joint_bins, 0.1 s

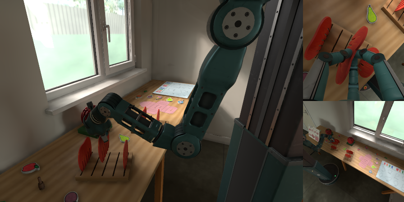R joints 19 7 112 -16 -72 156, 442 -230 934, -6 -51 -86, -99 13 0, 0, tips 0 -11 152, 6 3 151, -6 3 151. Torso joints 735. Base. Camera 320 407 1353, -12 -92 -38, -99 12 1

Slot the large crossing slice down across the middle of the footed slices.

128 134 137 129 114 124 42 128 128 128 128 128 128 128 128 128 128 128 128 128
